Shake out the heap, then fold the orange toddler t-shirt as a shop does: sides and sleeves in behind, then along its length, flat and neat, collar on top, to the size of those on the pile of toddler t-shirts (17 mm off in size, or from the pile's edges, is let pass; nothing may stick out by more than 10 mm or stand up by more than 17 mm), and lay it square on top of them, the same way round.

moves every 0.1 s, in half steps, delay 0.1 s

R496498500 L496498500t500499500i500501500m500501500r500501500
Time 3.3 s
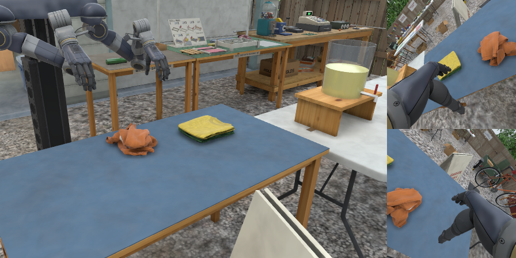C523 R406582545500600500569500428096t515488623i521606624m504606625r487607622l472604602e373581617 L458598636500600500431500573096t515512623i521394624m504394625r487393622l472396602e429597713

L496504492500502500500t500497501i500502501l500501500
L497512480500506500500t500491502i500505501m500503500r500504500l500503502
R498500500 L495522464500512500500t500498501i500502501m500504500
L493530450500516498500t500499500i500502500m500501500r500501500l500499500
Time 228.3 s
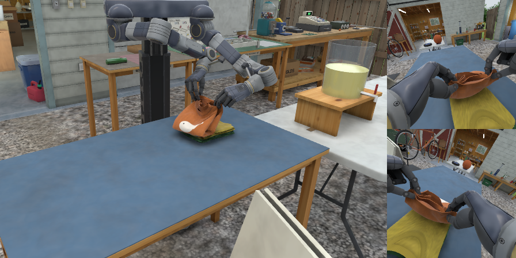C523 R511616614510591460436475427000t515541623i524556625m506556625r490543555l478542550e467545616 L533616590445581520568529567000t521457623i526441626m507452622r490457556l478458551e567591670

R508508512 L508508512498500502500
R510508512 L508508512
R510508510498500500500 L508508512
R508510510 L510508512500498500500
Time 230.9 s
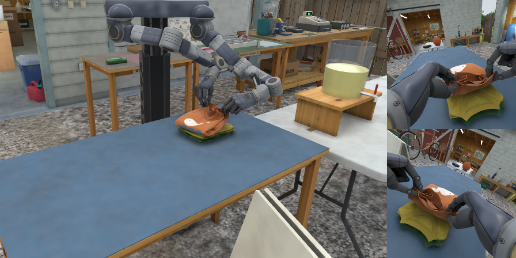C523 R521628624505591459438470427000t515541623i524556625m506556625r490543555l478542550e478556630 L542628599441578519567535565000t521457623i526441626m507452622r490457556l478458551e567596676

R506512510500500502500 L502512506500502502500
R506512510498500504500 L502514506500500502500
R506514508 L502514506498500502500
R504512508500502502500 L502512506498500504500
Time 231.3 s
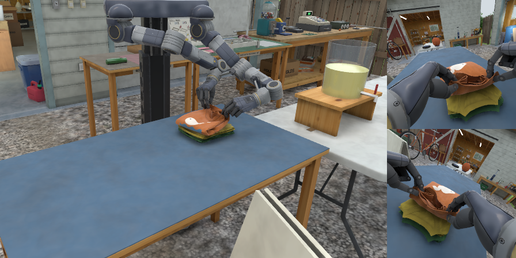C523 R523631626502591458439468427000t515541623i524556625m506556625r490543555l478542550e480559634 L543631600440577519567536565000t521457623i526441626m507452622r490457556l478458551e566597676

R502508506 L500508504
R500506504 L498504504
hold
L498500502
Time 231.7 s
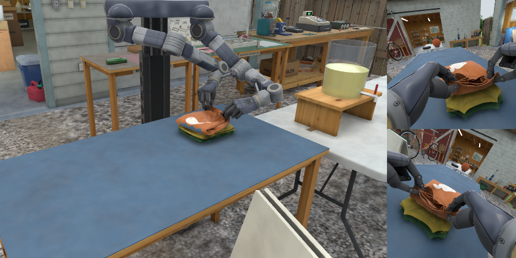C523 R524633626501591458439468428000t515541623i524556625m506556625r490543555l478542550e481560635 L543633600439577519567538564000t521457623i526441626m507452622r490457556l478458551e565598676

Le504490496
hold
hold
hold
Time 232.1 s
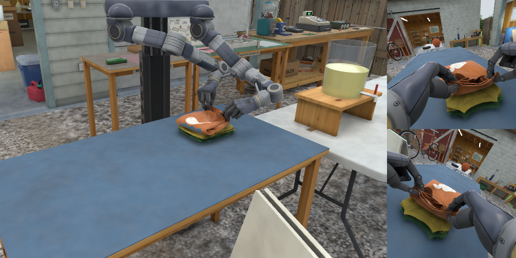C523 R524633626502591458439468428000t515541623i524556625m506556625r490543555l478542550e481560635 L543633600439577519567538564000t521457623i526441626m507452622r490457556l478458551e566597676

hold
R498502502498500504500 L498500502500500502500
R500504504496500506500 L500502502498500506500
R500506506494500506500 L502506502496498508500
R500510506494500508500 L504510502494496510500
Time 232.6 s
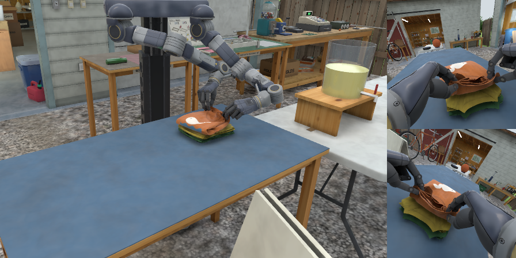C523 R524633627499590456440465429000t515541623i524556625m506556625r490543555l478542550e482562638 L543633600436575518565540564000t521457623i526441626m507452622r490457556l478458551e565597675

R502512506494500510500 L504510502494496510500
R502510506492500510500 L504510502494496510500
R500510506492500510500 L502510502494496512500
R500508504492500510500 L502510502494496512500
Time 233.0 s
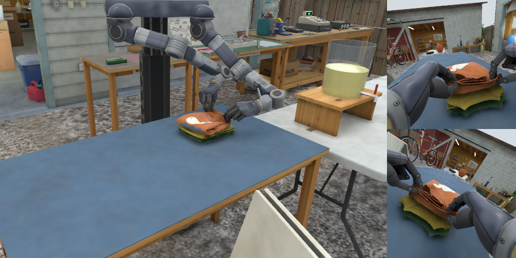C523 R524636628492587452443456431000t515541623i524556625m506556625r490543555l478542550e484566645 L545636600430570512560548564000t521457623i526441626m507452622r490457556l478458551e564598674

R500510504492498510500 L502510502496496510500
R500508506494498508500 L502508502498496510500
R498506504496500506500 L502504502498496508500
R498504502 L500502502498498504500
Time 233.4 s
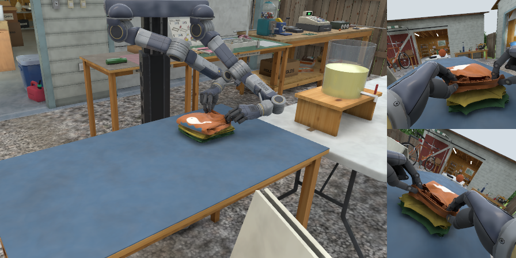C523 R525638628487584447446449433000t515541623i524556625m506557625r490543555l478542550e485570651 L546638600424564508553555564000t522457623i526441626m507452622r490457556l478458551e562598672

R498502502498500502500
Rt502512496m500492497
Rt502515494i498492497m499491495
R496500500t502518492i498491496m499489494
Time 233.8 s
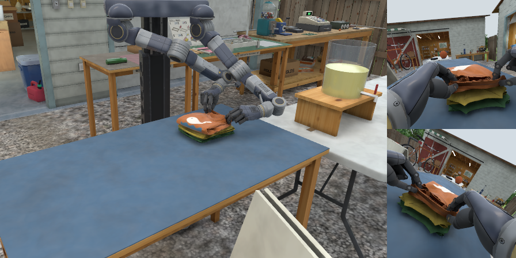C523 R525638629485583446447447434000t515541623i524556625m506557625r490543555l478542550e485571652 L546638600423564507552556564000t522457623i526441626m507452622r490457556l478458551e562598672

Rt502519491i498490496r500500501 Lt498474487
R498500502502498500500t502514495i498492498m500491496r500499502l501499502 L498500502500498500500t497481492i495515495m499504498r500501502l500501501
R498500504504496500500t501502499i499499499m500498498r500499504l501499503 L498500504502498498500t495496498i497506497m499496501r500502505l501501503
R500500504504496500500t500494501i500503500m500502500r500498508l501498507 L500500504504498498500t494507501i498501499m500490503r500504507l501502507
R500500504504496500500t500492501i501505500m500504500r500499505l500499505 L500500504506496498500t493509501m500490503r500502507l500501505
